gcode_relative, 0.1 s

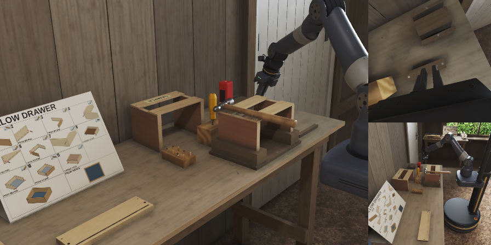R 652 -232 110, 39 -3 -92, -11 -99 -1, 16. Base. Camera -401 1343 714, 65 -67 -36, -73 -68 -3

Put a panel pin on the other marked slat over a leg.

G91 G1 X2.5 Y-6.1 Z-8.5 A-0.1 B-0.2 C1.8 S16.0
